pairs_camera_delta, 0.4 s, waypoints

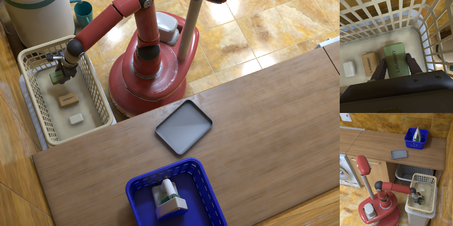R -500 -168 1936, -49 46 74, -40 -87 28, 51. Camera 2496, 10 -34 -94

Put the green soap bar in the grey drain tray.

position x=+69 y=+31 z=-116 rotation rx=-8.5 ry=-19.1 rz=-0.6 grip=-14
